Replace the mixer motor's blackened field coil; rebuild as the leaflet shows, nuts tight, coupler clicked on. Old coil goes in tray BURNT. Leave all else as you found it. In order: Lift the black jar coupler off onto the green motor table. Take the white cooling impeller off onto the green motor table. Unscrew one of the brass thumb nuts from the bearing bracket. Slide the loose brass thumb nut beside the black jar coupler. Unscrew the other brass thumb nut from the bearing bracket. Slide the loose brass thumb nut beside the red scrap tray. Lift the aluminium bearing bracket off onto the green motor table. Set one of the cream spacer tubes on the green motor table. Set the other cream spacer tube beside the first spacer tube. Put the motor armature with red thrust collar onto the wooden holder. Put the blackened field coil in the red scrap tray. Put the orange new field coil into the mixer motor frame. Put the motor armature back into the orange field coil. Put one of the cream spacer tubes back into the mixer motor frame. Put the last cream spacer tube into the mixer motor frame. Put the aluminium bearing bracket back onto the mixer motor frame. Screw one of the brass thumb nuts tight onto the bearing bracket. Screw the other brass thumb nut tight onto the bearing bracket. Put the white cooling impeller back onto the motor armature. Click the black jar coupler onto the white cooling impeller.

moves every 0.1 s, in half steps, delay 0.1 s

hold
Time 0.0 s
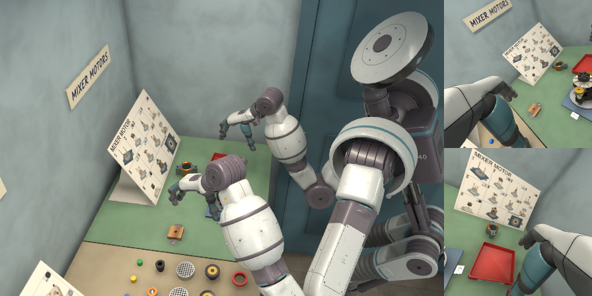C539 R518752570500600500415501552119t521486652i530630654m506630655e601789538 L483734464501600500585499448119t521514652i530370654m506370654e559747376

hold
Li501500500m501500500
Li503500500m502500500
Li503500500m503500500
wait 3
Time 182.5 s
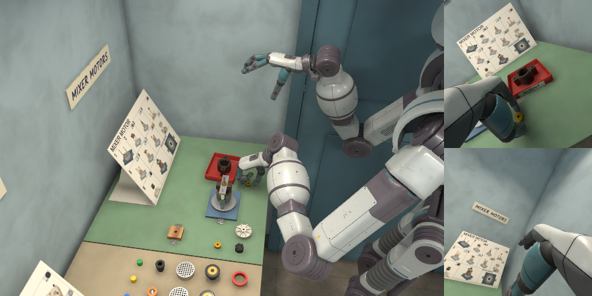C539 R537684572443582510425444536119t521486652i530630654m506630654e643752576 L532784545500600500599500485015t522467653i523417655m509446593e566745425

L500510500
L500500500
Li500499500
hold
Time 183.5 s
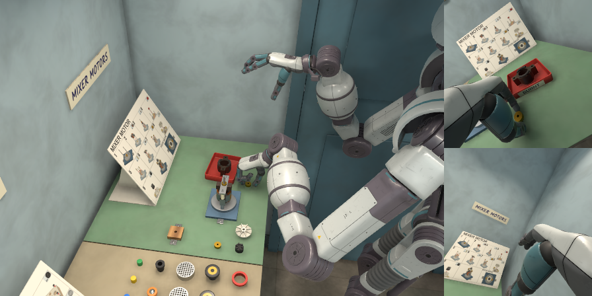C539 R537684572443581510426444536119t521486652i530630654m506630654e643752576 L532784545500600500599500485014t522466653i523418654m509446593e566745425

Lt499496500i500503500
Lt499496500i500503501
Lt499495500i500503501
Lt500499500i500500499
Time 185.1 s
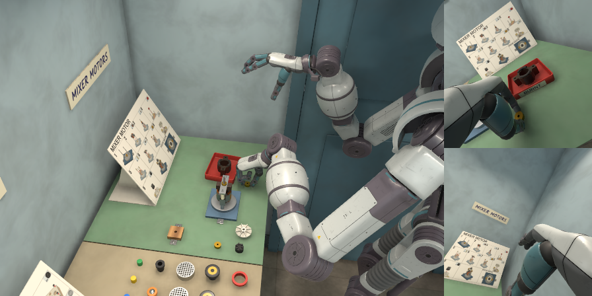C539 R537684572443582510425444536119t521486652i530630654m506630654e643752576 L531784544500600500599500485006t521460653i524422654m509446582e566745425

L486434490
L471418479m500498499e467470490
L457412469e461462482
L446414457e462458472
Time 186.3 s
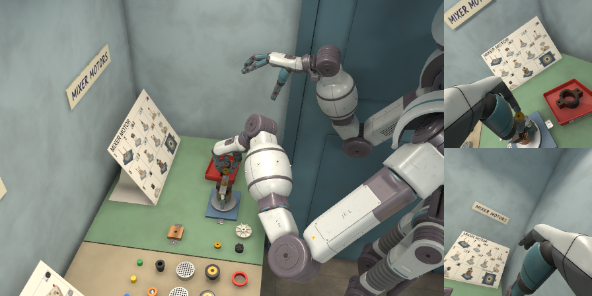C539 R537684571443582510425444536119t521486652i530630654m506630654e643752576 L508751526501600500599499485007t522460653i524422654m509444579e553728412

hold
hold
hold
hold
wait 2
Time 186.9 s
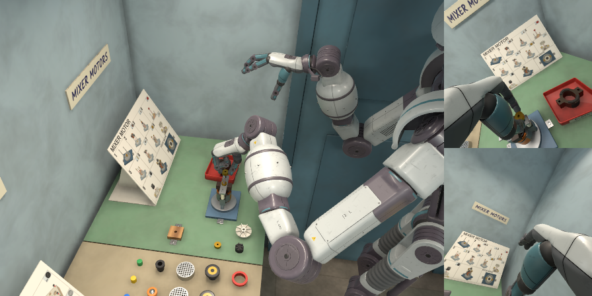C539 R537684572443582510425444536119t521486652i530630654m506630654e643752576 L507752526500600500599500485007t522460653i524422654m509444579e553728412

L502502501
L504502501498500499500
L506502502
L504502501
L502506501
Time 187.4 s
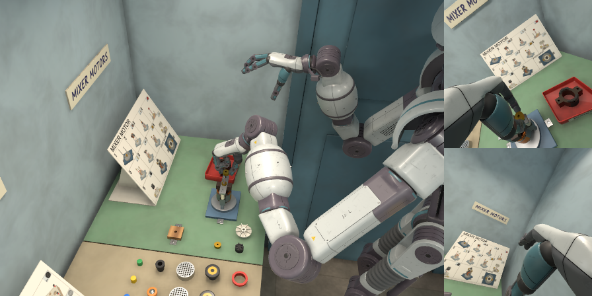C539 R537684572443582510425444536119t521486652i530630654m506630654e643752576 L508752527500600499599499485007t522460653i524422654m509444579e553729412

L500508500
L500510500
L500512500
L500510500
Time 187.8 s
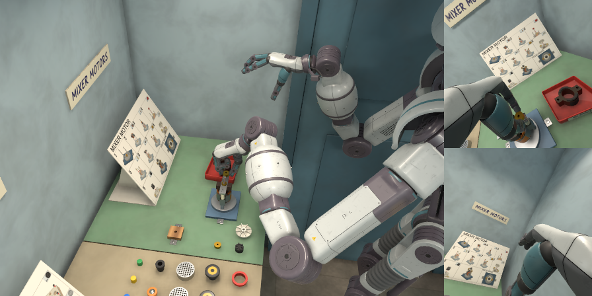C539 R537684572443581510426444535119t521486652i530630654m506630654e643752576 L508754527500600499599499485007t522460653i524422654m509444579e554729412

L500500500t503490498i501510498
hold
hold
hold
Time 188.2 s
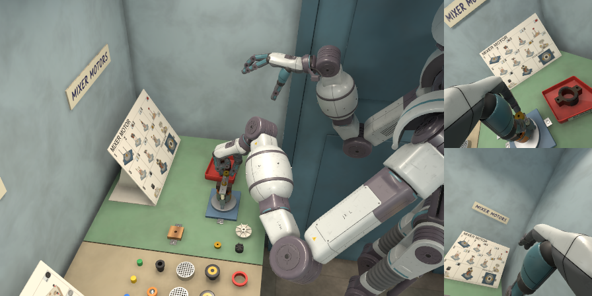C539 R537684572443582510425444536119t521486652i530630654m506630654e643752576 L508754527500600499599499485007t523461653i524422655m509444579e554729412

hold
hold
L500496500
L500492500
hold
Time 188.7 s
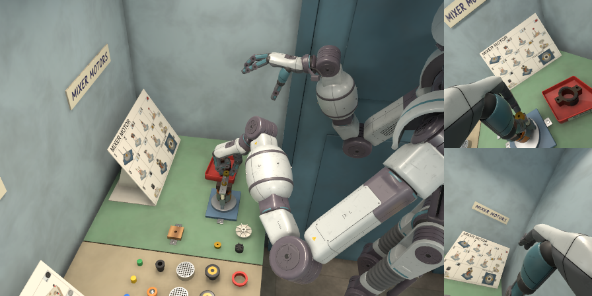C539 R537684572443582510425444536119t521486652i530630654m506630654e643752576 L508753527501600499599499485007t523460653i524422655m509444579e553729412

hold
L500498500
hold
hold
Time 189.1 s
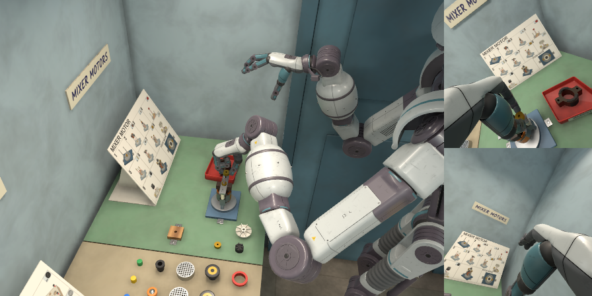C539 R537684572443582510426444536119t521486652i530630654m506630654e643752576 L508752527500600499599499485007t523460653i524422655m509444579e553729413

Lt500490497
hold
hold
L500502500
L499502498501500502500
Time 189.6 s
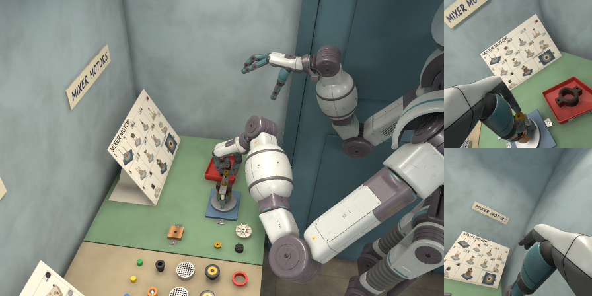C539 R537684572443582510425444536119t521486652i530630654m506630654e643752576 L508752527500600499599499485007t522460653i524422655m509444579e553729413

L499504498503498503500
L499508498
L500512500
L500512500
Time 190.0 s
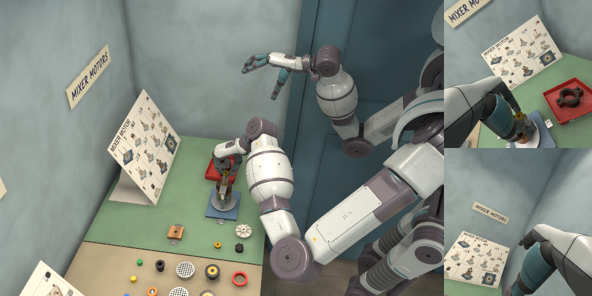C539 R537684572443582510425444536119t521486652i530630654m506630654e643752576 L508754526499600501599501486007t522460653i524422655m509444579e554730411

L500510500
hold
hold
hold
